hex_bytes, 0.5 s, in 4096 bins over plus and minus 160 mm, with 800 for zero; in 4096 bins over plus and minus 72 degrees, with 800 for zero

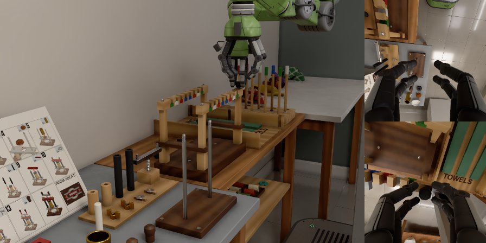R 196 278 1540, 0 100 1, 26 -1 97, 26, tips 18 -21 146, 18 21 147, -18 21 146, -18 -20 146. L 156 184 1156, 0 100 0, 91 -1 -42, 34, tips 18 25 146, 18 -25 146, -18 -25 146, -18 25 146. Base. Camera 1301, 0 26 96, 100 2 0

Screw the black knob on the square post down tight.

7FE7F47FC7FE8021C7EC48008607EE80076F7D98007737E180087D7E3800800800800800800BB6800800800800800800800800800800800800800800800
